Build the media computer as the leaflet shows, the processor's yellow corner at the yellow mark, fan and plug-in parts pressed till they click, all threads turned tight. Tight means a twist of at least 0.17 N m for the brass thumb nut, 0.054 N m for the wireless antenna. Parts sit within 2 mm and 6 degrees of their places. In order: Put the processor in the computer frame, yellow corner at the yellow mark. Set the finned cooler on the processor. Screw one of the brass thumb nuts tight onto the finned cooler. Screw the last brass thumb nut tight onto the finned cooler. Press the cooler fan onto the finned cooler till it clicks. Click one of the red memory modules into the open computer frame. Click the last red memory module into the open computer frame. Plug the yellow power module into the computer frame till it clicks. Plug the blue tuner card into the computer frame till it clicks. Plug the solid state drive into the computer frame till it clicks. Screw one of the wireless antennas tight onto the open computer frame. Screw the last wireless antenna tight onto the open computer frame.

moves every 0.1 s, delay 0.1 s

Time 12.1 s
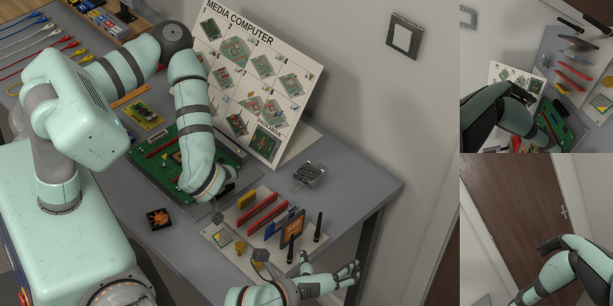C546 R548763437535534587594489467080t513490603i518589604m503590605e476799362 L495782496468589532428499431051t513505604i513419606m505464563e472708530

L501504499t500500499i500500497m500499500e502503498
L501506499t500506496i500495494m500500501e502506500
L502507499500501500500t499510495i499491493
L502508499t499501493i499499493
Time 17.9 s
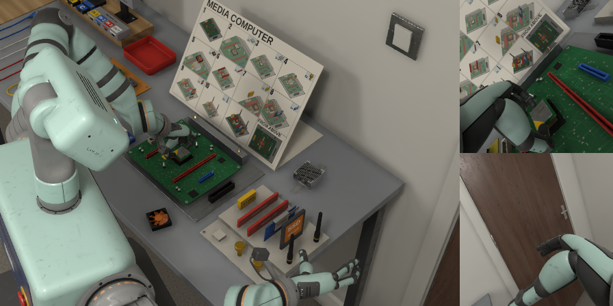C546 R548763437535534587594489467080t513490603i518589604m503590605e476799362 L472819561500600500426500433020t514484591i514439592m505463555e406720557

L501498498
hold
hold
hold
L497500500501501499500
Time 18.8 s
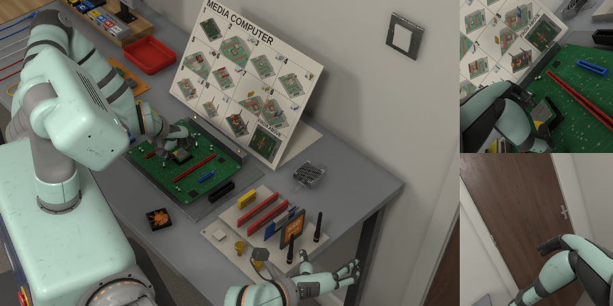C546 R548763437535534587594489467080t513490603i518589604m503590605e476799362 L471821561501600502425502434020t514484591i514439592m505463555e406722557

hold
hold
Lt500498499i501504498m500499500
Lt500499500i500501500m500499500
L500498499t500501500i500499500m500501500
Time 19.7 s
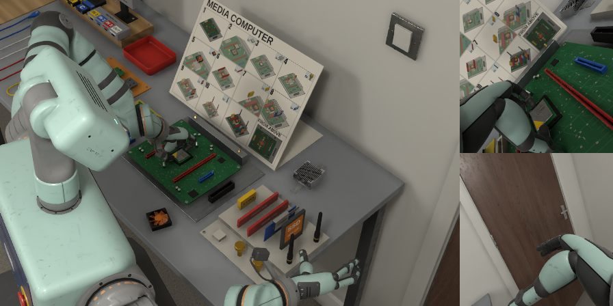C546 R548763437535534587594489467080t513490603i518589604m503590605e476799362 L471822561501600501424502435023t514486591i514438592m505464555e406722557

L499498499
hold
Li499499500m500500503
L500496499m500500505
L500486499t499499500m500500505
L500475499m500500504e494481499
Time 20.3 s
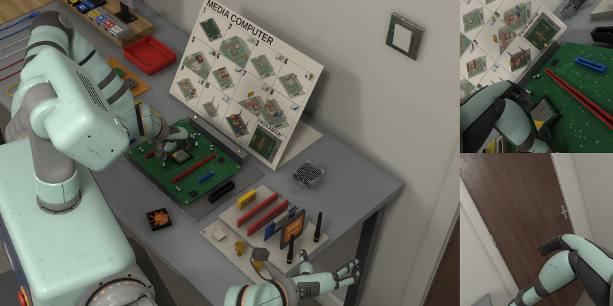C546 R548763437535534587594489467080t513490603i518589604m503590605e476799362 L471822561501600501424502435025t514487591i513435592m505464557e406722557

L499471499m500500503
L500472498
L500482498
hold
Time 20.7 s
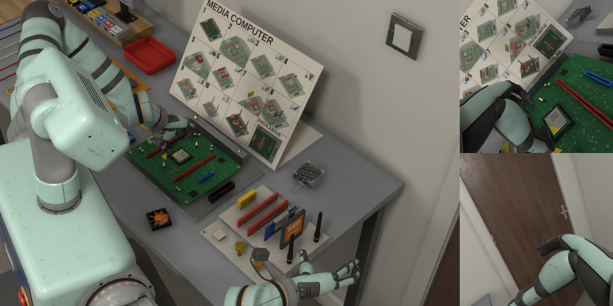C546 R548763437535534587594489467080t513490603i518589604m503590605e476799362 L471811561501600502424502435024t513486591i513435592m505464562e402714556

hold
hold
hold
hold
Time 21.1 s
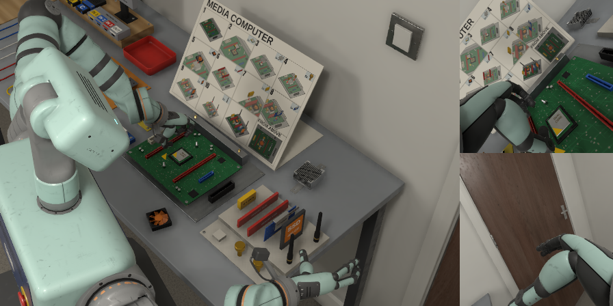C546 R548763437535535587594489467080t513490603i518589604m503590605e476799362 L471810561501600501424502435024t513486591i513435592m505464562e401714556

Lt501501503i500498504m500500504
Lt501507510i501490511m499495520
Lt501516513i502481512m498476537
Lt500520509i504480507m498456537
Lt499516503i504488502m499453522
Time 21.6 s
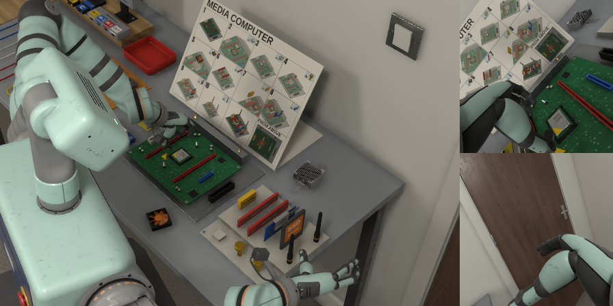C546 R548763437535534587594489467080t513490603i518589604m503590605e476799362 L471810561501600501424502435039t514493601i514423603m504459583e401714556

Li503496500m500470506
Lt499505499i501499500m500485500
hold
hold
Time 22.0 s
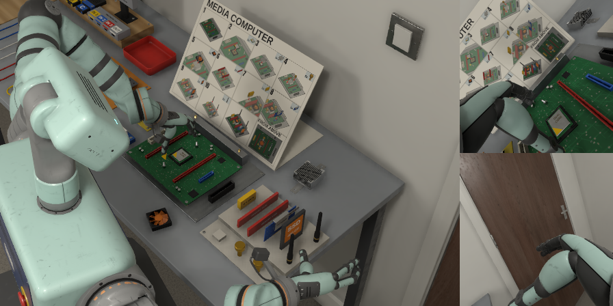C546 R548763437535534587594489467080t513490603i518589604m503590605e476799362 L471810561501600501424502435080t513509604i518411604m503415606e401714556

hold
Le495506500
Re500500499 Le489512499
Le487515499
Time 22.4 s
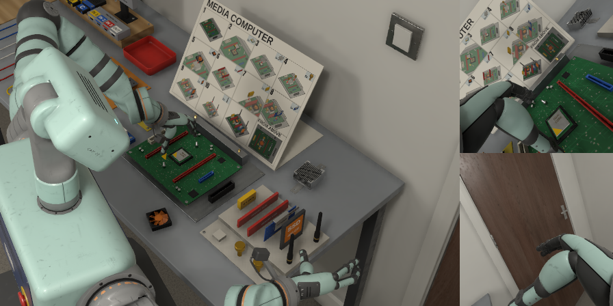C546 R548763437535534587594489467080t513490603i518589604m503590605e476799362 L471810561501600501424502435080t513511603i518411604m503411605e400715556

Re502502502 Le487515498
Re501500501 Le487515498
Le488515497
L500498499e486519496
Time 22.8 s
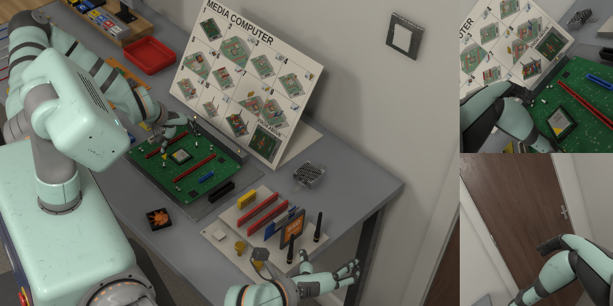C546 R548763437535534587594489467080t513490603i518589604m503590605e477799362 L471810561501600501424501435080t513511603i518411604m503411605e394721555

Le486521495
Le488521495
Le486526493
Le485530491
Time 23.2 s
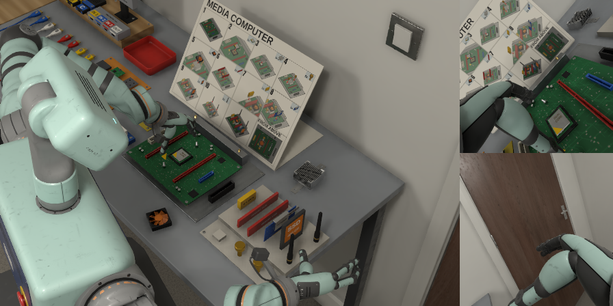C546 R548763437535535587594489467080t513490603i518589604m503590605e476798362 L471810561501600501424501435080t513511603i518411604m503411605e388729553

Le485534488
Le485539485
L500498499e487544481
Le490549477
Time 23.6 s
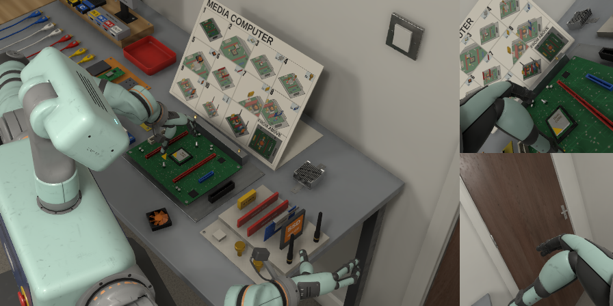C546 R548763437535535587594489467080t513490603i518589604m503590605e476799362 L471810561501600501424501435080t513511603i518411604m503411605e381743548

Le495553472
L500498499e500554467
Le507551464
Le507534474
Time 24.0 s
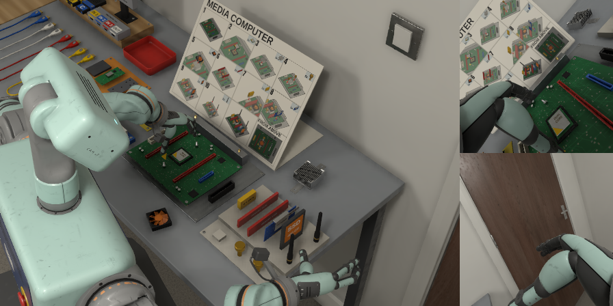C546 R548763437535534587594489467080t513490603i518589604m503590605e477799362 L471810561501600501424501435080t513511603i518411604m503411605e379766536

hold
hold
L511497497503505500500t500498501i500502501m500501500
L522497494505511500500i500501501
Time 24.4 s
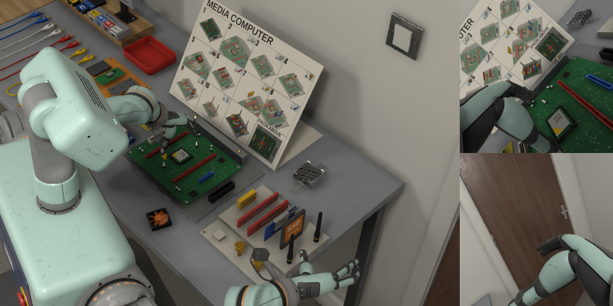C546 R548763437535534587594489467080t513490603i518589604m503590605e476799362 L471810561501600502424502436080t513511603i518411604m503411605e380774530

L529496493506514500500t500494502i500504501m500502500
L532495492507516500500t500497501m500504500
L533496492507517500500t500496501i500502501m500502500
L533496492507517500500t500499500i500498499
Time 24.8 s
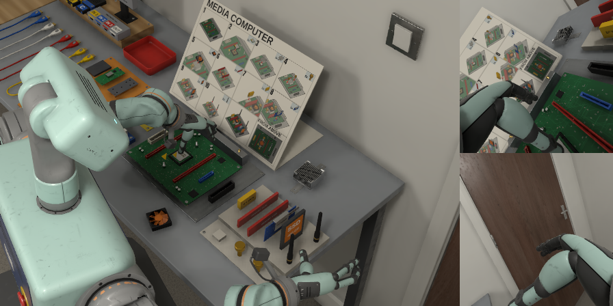C546 R548763437535535587594489467080t513490603i518589604m503590605e476799362 L485809558502599511411507455078t513506605i517418606m503414605e389775534

L533496492507516500500t500498500i500497499
L533496492507516500500t500495501i501500500m500502500
L532496492507517500500t500499500i501500500m501500500
L532495492507517499500t500496501i500503501m500501500
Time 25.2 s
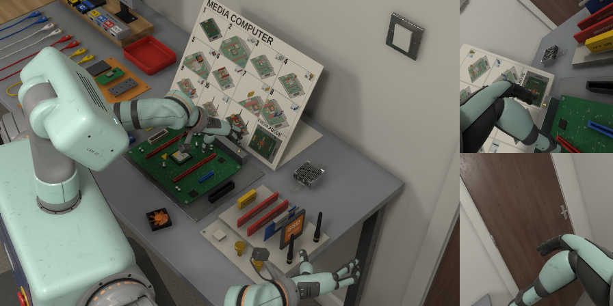C546 R548763437535535587594489467080t513490603i518589604m503590605e476799362 L500808555505598521403510479074t513502605i518416606m503415605e400774537

L532496492507517499500t500502500i500501500m500502500
L533496492507517500500t500499500m500501500
L533496492507516500500t500496500i500502500m500502500
L532496492507516500500t500501499i500500499m500499500
